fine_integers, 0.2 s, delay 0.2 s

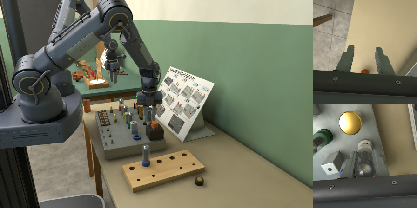R 476 -77 109, 0 1 -100, 99 -12 0, 26. L 342 421 162, 0 0 -100, 39 -92 0, 39. Base. Camera 292 -1012 538, 21 91 -35, 97 -22 1
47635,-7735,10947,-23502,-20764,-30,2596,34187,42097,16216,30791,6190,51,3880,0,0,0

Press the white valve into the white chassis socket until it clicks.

47695,-7855,10927,-23512,-20755,-33,1677,34191,42099,16207,30793,6190,46,3880,3,-2,0
